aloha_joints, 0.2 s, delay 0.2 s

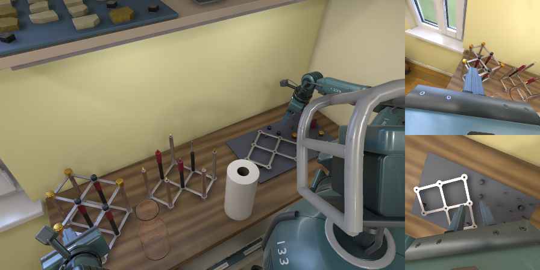R joints 85 106 -97 84 -78 63 -31, 311 -656 130, 30 3 -95, 10 -100 0, 33. L joints 88 67 -81 124 51 -51 -129, 537 205 318, 82 -30 -49, -34 -94 1, 0. Torso joints 322. Base. Camera 123 308 906, 38 -62 -69, -85 -52 -1
[1.530, 1.170, -1.407, 2.166, 0.882, -0.883, -2.248, 0.00, 1.481, 1.845, -1.701, 1.465, -1.365, 1.096, -0.537, 0.30, 0.322, 0.000, 0.000, 0.000]

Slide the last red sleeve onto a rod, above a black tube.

[1.530, 1.170, -1.407, 2.166, 0.882, -0.883, -2.248, 0.00, 1.457, 1.843, -1.801, 1.152, -1.202, 1.041, -0.696, 0.30, 0.322, 0.000, 0.000, 0.000]
